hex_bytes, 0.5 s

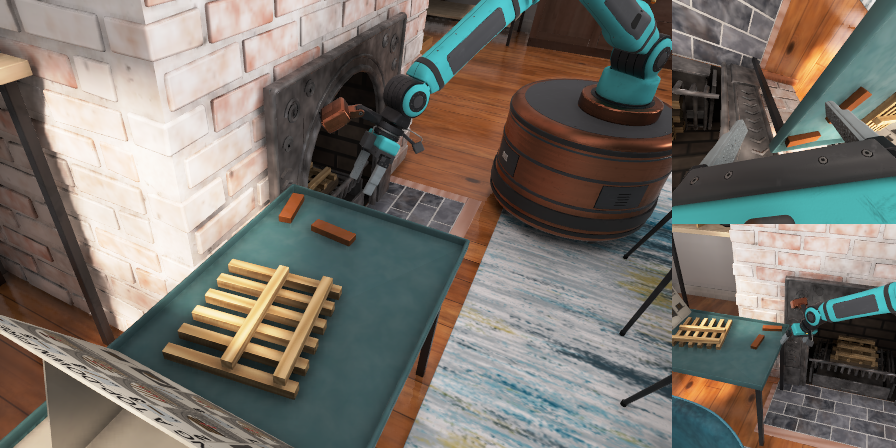R 83 607 977, -42 86 -30, 22 -23 -95, 110. Base. Camera 1100, 2 60 80, 100 -3 0

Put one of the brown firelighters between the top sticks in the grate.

5E1AB490668073E3BE00A800800800
